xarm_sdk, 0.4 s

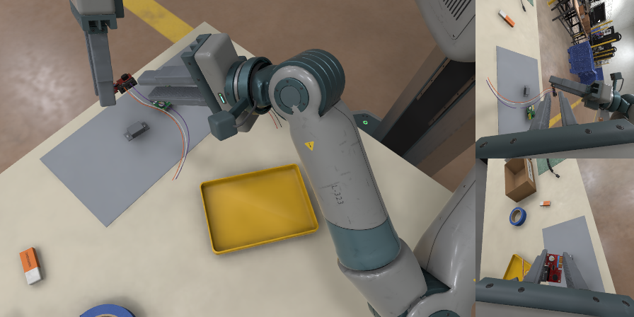R 758 113 158, 10 50 -86, 33 -83 -44, 39. L 668 149 210, 73 -47 -49, 36 -34 87, 20. Camera 603 511 657, -9 -44 -89, -99 14 3
right.set_servo_cartesian([758.0, 112.7, 158.3, -152.7, -14.3, 14.5])
right.set_gripper_position(258)
left.set_servo_cartesian([668.5, 149.2, 209.9, 119.3, -4.8, 54.4])
left.set_gripper_position(132)

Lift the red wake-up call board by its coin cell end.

right.set_servo_cartesian([758.2, 112.9, 162.6, -151.2, -13.7, 13.8])
right.set_gripper_position(1)
left.set_servo_cartesian([687.7, 133.7, 197.9, 119.7, -5.8, 54.1])
